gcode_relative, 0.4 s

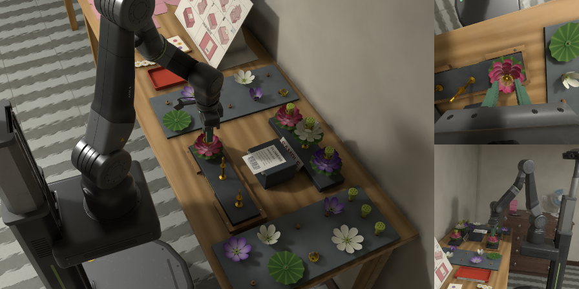R 391 105 916, 0 0 -100, 7 100 0, 31. Base. Camera 65 -868 2060, 23 61 -76, 94 -34 0

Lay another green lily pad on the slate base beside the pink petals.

G91 G1 X-12.3 Y41.1 Z14.4 A0.1 B0.0 C-2.1 S69.9
